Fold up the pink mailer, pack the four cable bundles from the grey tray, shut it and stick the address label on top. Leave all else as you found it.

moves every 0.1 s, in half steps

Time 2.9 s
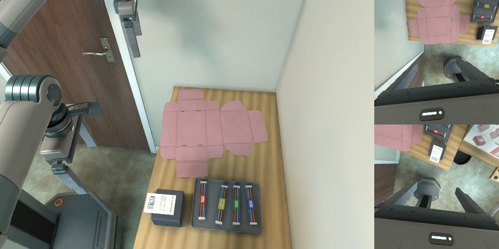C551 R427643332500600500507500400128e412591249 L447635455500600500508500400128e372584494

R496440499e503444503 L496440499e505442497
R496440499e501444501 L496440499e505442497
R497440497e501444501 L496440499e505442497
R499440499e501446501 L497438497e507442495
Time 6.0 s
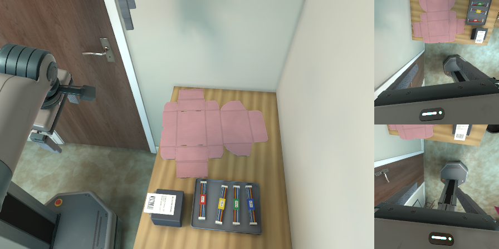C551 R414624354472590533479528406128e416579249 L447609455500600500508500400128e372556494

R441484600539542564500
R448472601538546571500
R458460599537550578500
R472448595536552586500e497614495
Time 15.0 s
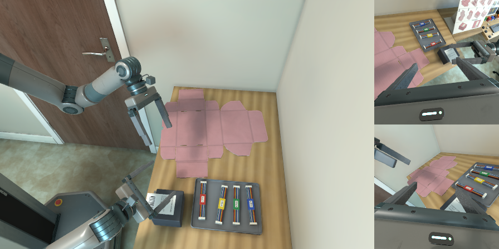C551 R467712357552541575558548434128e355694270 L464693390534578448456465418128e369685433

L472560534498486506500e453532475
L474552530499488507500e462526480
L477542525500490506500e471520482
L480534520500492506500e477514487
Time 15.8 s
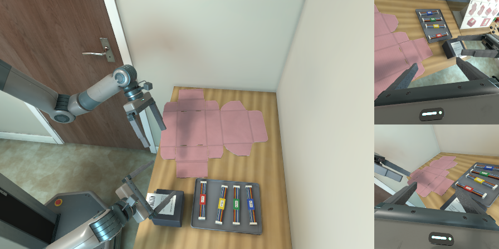C551 R467712357552541575558548434128e355694270 L458705397535579450465462414128e359691428

hold
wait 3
L496496499
hold
hold
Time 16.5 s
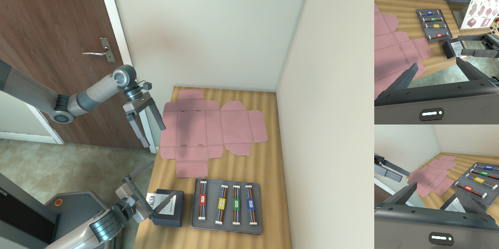C551 R467712357552541575558548434128e355694270 L458705397536579450466462414128e359691428

hold
hold
B505503500
B513508501
B524515502
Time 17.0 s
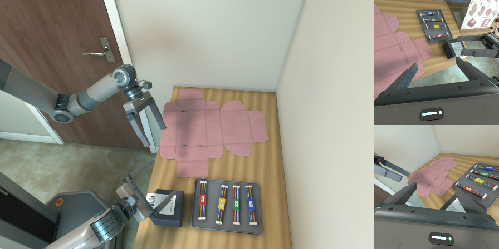C551 R468712358552541575558548434128e357694272 L459704398536579451466462414128e361691430

B534521503
B542527503
B549531504
B553534504
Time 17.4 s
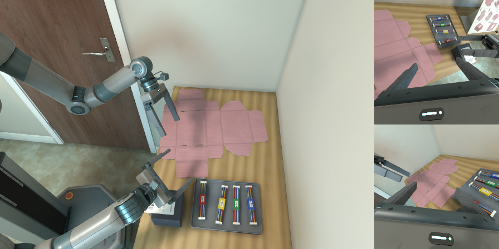C551 R484712372551541576558548434128e374694284 L475705412536579451467462414128e376691442

B556536504
B556536504
B555535504
B552533504
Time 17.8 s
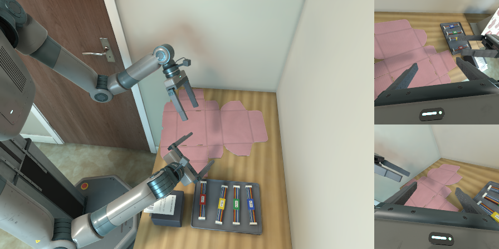C551 R506712391550541576559548435128e396694301 L496705430537579451467462414128e396691459

B546529504
B539524503
B530519502
B520513502
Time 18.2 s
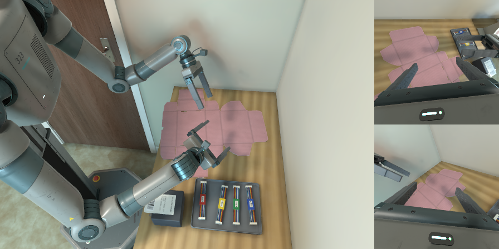C551 R522713405549542576559548436128e413694314 L512705444537579451468461413128e411691472

B509506501
hold
hold
hold
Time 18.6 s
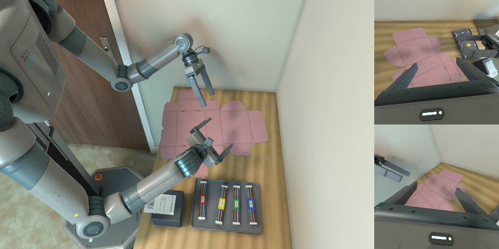C551 R523712406549541577560548436128e415694315 L513705446537579451468462413128e413691474

hold
hold
hold
hold
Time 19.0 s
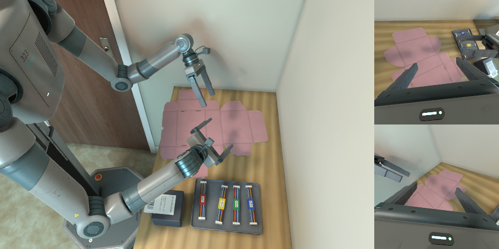C551 R524712406549541577560548436128e415694316 L514705446537579451468462413128e413691474

hold
hold
hold
hold
hold
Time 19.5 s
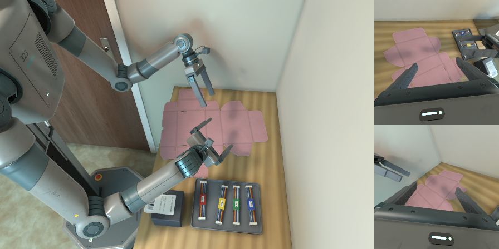C551 R524712406549541577560548436128e415694316 L514705446537579452468462413128e413691474

hold
hold
L496496504500498497500
L491494513500496494500e482504524
L483492522498494487500e460510548
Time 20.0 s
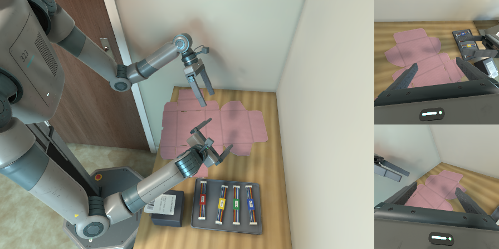C551 R524712406549541577560548436128e415694316 L513705447539579452469462413128e412691474

L472486529497494482500e439512572
L459478528494494476500e419512589
L443470522493496475500e403508601
L428464509490498475500e393500609
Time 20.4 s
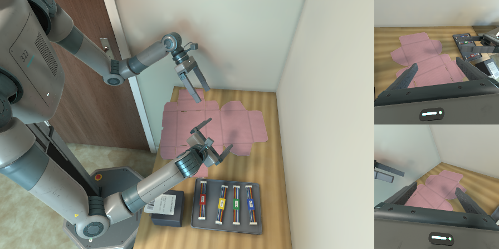C551 R523712406549541577560548436128e415694315 L507702451549572452467464413128e401693486

L416460492487502475500e389492610
L409458479483506480500e393484606
L409460470482508484500e405478595
L416464468484510488500e423476578
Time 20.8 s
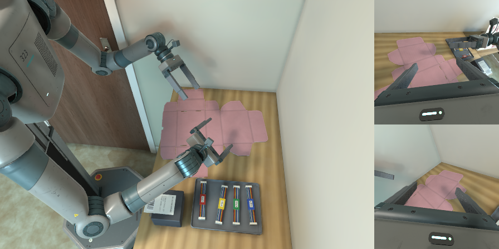C551 R523712406549541577560548436128e415694315 L494696448556563446462461416128e384692503

L432472472487508494500e444480557
L456482480e467486535
hold
L484494510499502499500
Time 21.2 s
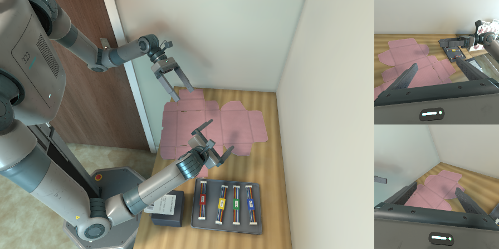C551 R525713405549541577559549436128e415694315 L489693443555559441458458420128e378690508

L490496505499500499500 B500500500
hold
R493494505 B500500500
L494502510
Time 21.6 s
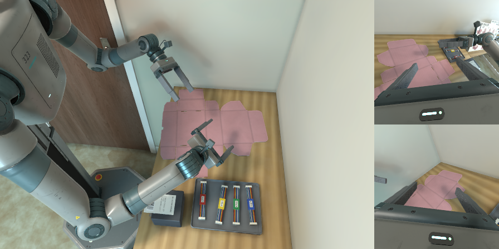C551 R524712405549541577559548436128e415694315 L488692442555558440458457420128e377690508

hold
L495496503500500500500
hold
hold
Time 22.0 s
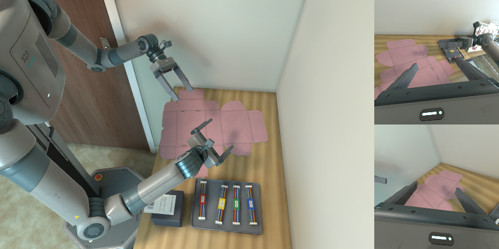C551 R524712405549541577560548436128e415694315 L488692441555558440458457420128e378690508

L496498504500500500500
Le505508486
Le504512474
Le502518464
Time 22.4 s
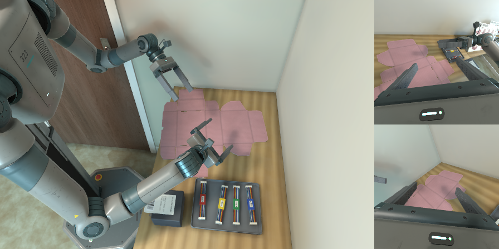C551 R524712406549541577560548436128e415694315 L487692442555558440458457420128e378690507

hold
hold
hold
hold
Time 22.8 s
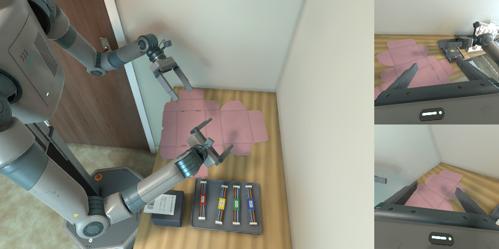C551 R524712406549541577559548436128e415694315 L488692442555558440458457420128e378692503

hold
Le502508480
L497498500e501520453
Le504528426
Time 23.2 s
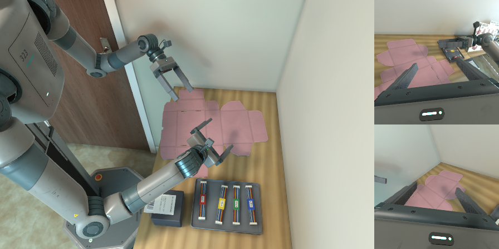C551 R524712406549541576559548436128e415694315 L488692442555557440458457420128e378693501

Le506532412
Le510532404
Le514528403
Le514522411
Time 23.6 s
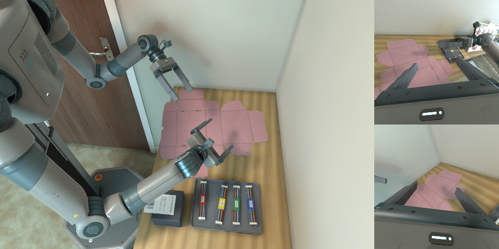C551 R524712406549541577559548436128e415694315 L488692442555557439458457420128e379698487

hold
hold
hold
hold
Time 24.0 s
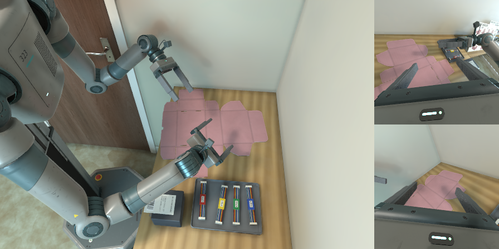C551 R524712406549541577559548436128e415694315 L488692442555558440458457420128e380700480

hold
R497502500493506505500 L506504508504498501500
R496504502485510508500 L514512518507494504500
R496508504478518513500 L529526536513490506500
R496510504471522515500 L542538556519486512500
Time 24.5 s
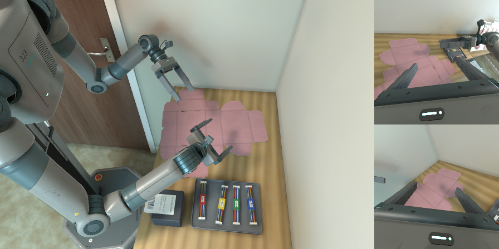C551 R524713406551547572555546431128e415694318 L490694444555560443461458418128e381699481

R496514504468526518500 L554546569525482514500e549488517
R496514502466528518500 L562552578529478515500e556486515
R496514502464530519500 L563556580531478517500e559486512
R496514499464530519500 L565556581532478515500
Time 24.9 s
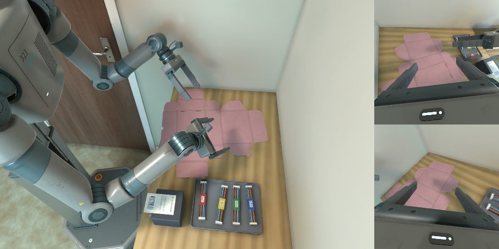C551 R523716407554563555541537417128e415696328 L499702455555572457472468410128e389697483

R496512502464530519500 L565554581532478515500
R496512502464528519500 L565556581531476517500
R495512503464528519500 L565556581531476517500
R496514502464528519500 L563556580531476517500
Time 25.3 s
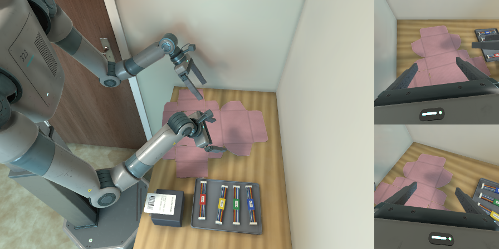C551 R523718407554577533524524406128e419695341 L509711468552582476486481403128e398694485

R496512502466528518500 L562552578531478514500
R496512502467528519500 L558548573529480512500
R494510500468526518500 L546540559523484510500
R493508502474522514500 L534528543517488507500
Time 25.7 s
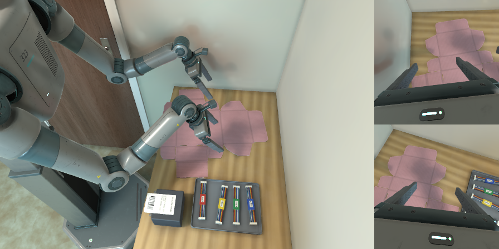C551 R522721408549587511508508401128e425692353 L519719480548588495497495400128e407691486

R494504500481514510500 L519516524
R496500499490508505500 L508506509506496502500
R497498497
L499496499
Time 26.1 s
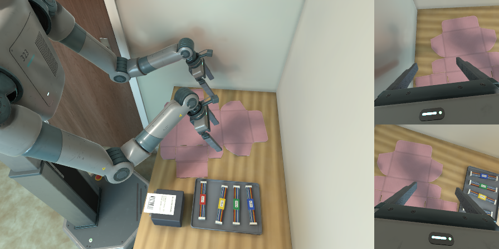C551 R522721408546589500501500400128e427689358 L521722483546589500501500400128e410690486

R499498499
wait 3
R497498500
R497500500
hold
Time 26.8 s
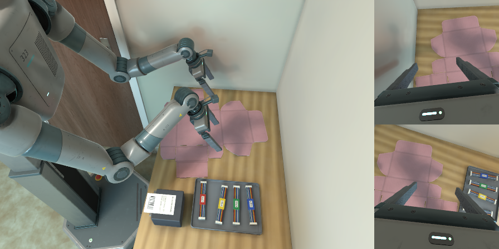C551 R522722408546589500501500400128e427689358 L521721483546589500501500400128e410690486

hold
R499498499
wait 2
R495512493500500503460 L496512504500500503460
R492528485499500507460 L492528512500500506460
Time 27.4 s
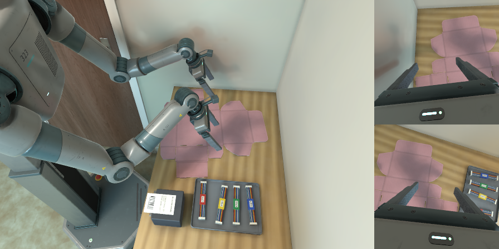C551 R522722408545589500501500400104e427689358 L521722483545589500501500400110e410690486

R485556471499500513460 L489554525499500513460
R481576462500500518460 L484576534500502518460
R477592456501502520460 L480590541500502521460
R476598452501502523460 L479598542501502523460
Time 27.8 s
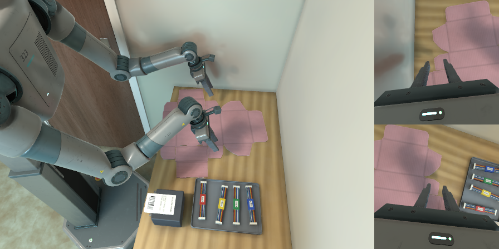C551 R519734403537593500500500400024e426690356 L519734489537593500500500400031e411689488

R476596452500502521461 L479596542500500521460
R479588457501500520500 L480588538501500520484
R482572468501500514500 L485570529501500514500
R487554481 L488552516
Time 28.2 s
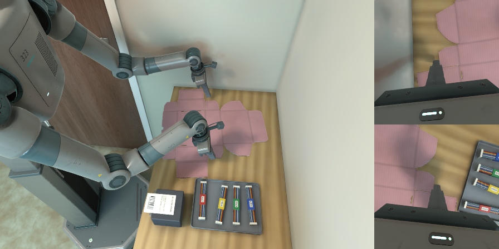C551 R516748397527596500500500400000e425691353 L517748494527596500500500400000e413687490

R492540491 L492538506
R494530495 L493528499
R490520499 L489518498
R485510502 L484508497
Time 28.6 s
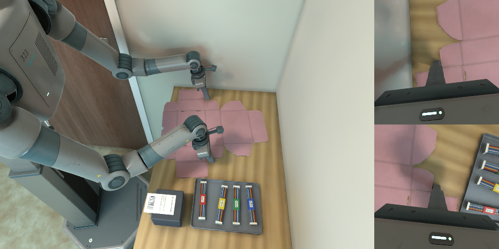C551 R516752396527596500500500400000e424692353 L516752495526596500500500400000e413687490

R479502506 L477502496
R469504508 L469500496
R469504508500498503500 L469500496
R475502507 L474498499500498503500
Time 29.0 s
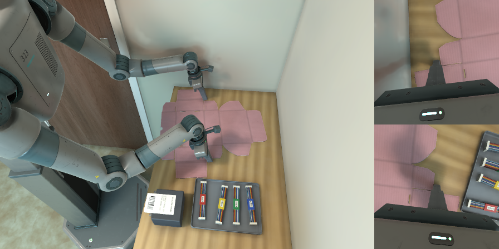C551 R513752397527596500500500400000e422693353 L512752494527596500500500400000e409689490

R493496502 L496492502
R513488498 L517484505
R529480494 L533478508500500500500
R536474492 L539474508
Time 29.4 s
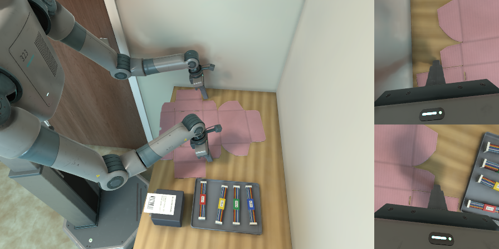C551 R515751397526597500501500400000e423692353 L514751495526597500501500400000e411688490

R529478494 L527480505
R515486495
hold
hold
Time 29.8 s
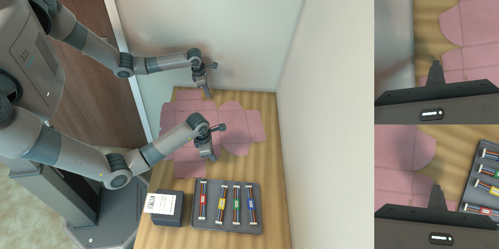C551 R518749396526597500501500400000e426691353 L517749496526597500500500400000e414686490

hold
hold
R501504496 L500504494
R502510494 L501510490
R503518497 L501516487
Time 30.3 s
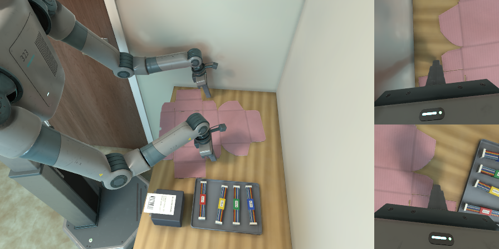C551 R518750396526597500501500400000e427691353 L517750496526597500500500400000e414686490

R503520500 L499520489
R500516506 L499516489
R498510509 L498510487
R498502511 L499502486
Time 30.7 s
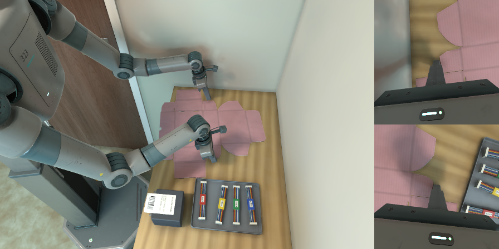C551 R518752396526597500501500400000e427690354 L517752494526597500500500400000e414687489

R498498514 L499496483
R498490514 L499488486
R498478511 L499476492
R497462516 L499460486
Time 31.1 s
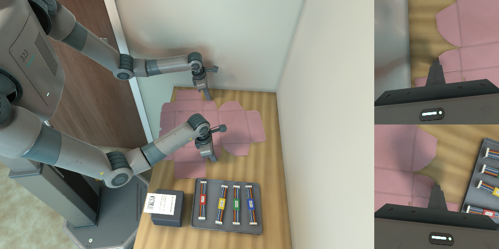C551 R518752397526597499500499400000e427690355 L517751493526597501501501400000e414687488

R496446520 L499448480
R496438529 L498440469
R498442533 L498444466
R497476516e512494505 L499476483497500500500
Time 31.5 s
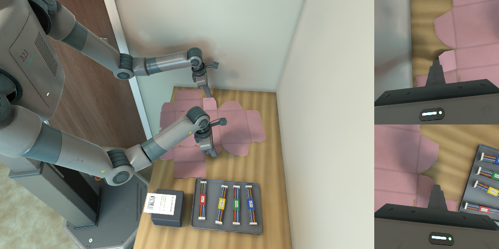C551 R518744400526597499500499400000e428689356 L517743491526597501501501400000e415687488

R498516493 L499516507
R497550476 L499550523
R498566472 L499564526
R497552482 L497552516
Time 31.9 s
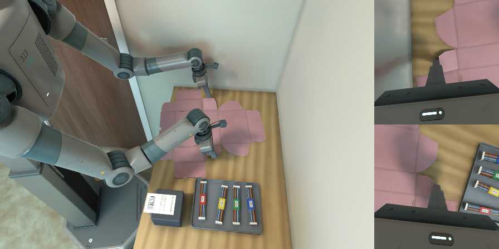C551 R518748398526597500501499400000e428690354 L517748493526597501501500400000e415686489

hold
L497510503
R497502495
hold
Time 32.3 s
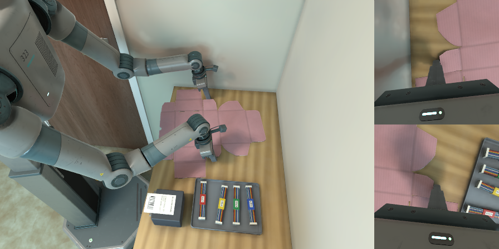C551 R518752397526597500501500400000e427690353 L517752494526597500501500400000e414687489

hold
hold
R499498499
R499498501 L500498494
R498498509 L499498489
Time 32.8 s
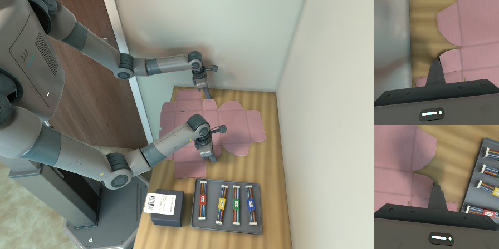C551 R518752397526597500501500400000e427690353 L517752494526597500501500400000e415687489

R498488514 L500488482
R500468518 L500468479
R499450523 L498452475
R499440531 L499442467
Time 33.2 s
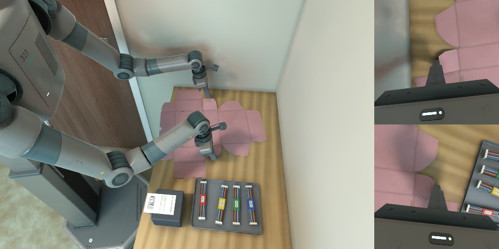C551 R518749398526597500501499400000e428690355 L518749492526597501501501400000e415687488

R498442538 L499442459
R498446544 L500446452
R499456550 L499456446
R499468552503500497500 L499468443500500497500
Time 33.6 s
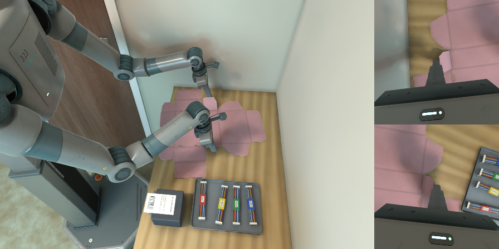C551 R518741404526597500501500400000e430688359 L518740486526597501501500400000e416687486

R498484554501500493500 L498484445499500492500
R497502548500500484500 L498498445499500486500
R497516540502500483500 L495508448497500479500
R496524526501500487500 L497510449497500476500
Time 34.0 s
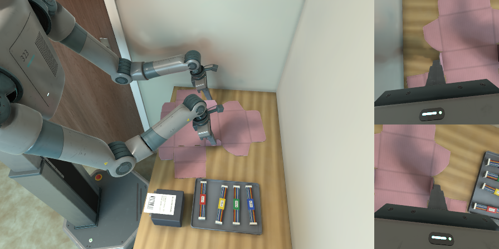C551 R518740412531595500501500400000e428688363 L518739478532595500501500400000e412690482

R497522513501500493500 L497512449494500479500
R499514504 L498516448492500485500
L500524449488500492500e484512467
L500532455487500497500
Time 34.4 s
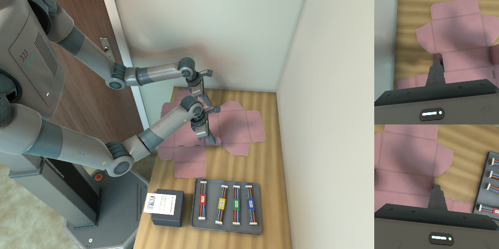C551 R518743414534594500501500400000e427688364 L518742470540591497501496400000e406693478

R497500500501500499500 L499536462489500498500
R499498501500500497500 L498540469
R498496509500500494500 L497536479497500500500
R497496519502500489500 L498532487
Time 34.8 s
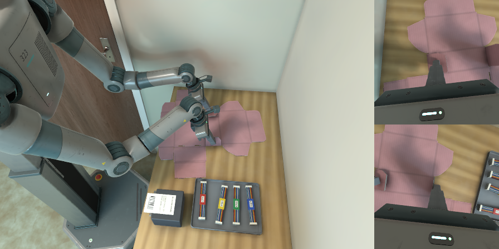C551 R518743414535594500500500400000e426689364 L518748465541591493501492400000e405694475

R498498530505500488500 L498522493
R498504536509500490500e494504500
R498512538512500495500e508500491 L498504496
R498522538514500496500e515498486
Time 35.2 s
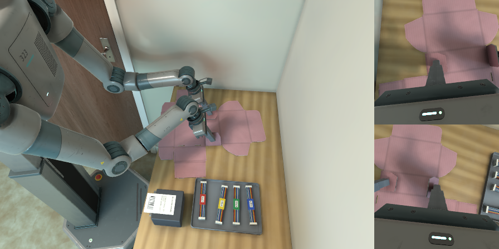C551 R518743419540591503500503400000e424689364 L518750465541591493501492400000e405694474

R499528534514500499500
R499532528
R498532520
R498528511
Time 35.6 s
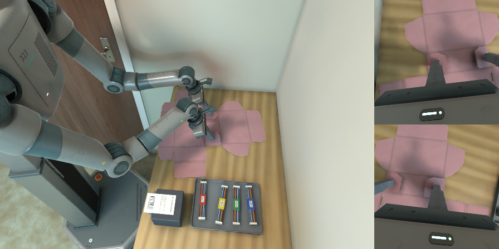C551 R518748424541591508500509400000e426689364 L518750465541591493501492400000e405694474

R498520506
R499512501
R498492496499500501500 L497490503
R498466487497500500500 L498464514503500500500
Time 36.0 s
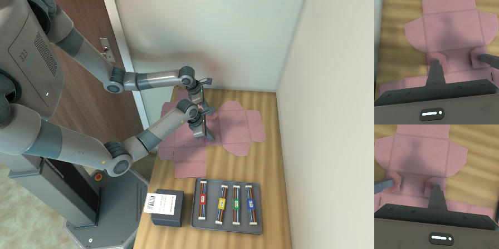C551 R518750425541591508500509400000e425689364 L518750465541591493501492400000e405694474

R500444470492500501500 L498444533507500501500
R498436448486500501500 L499434555514500502500
R487450427483500504500 L487448572514500505500
R470474413489500506500 L470474585513500506500
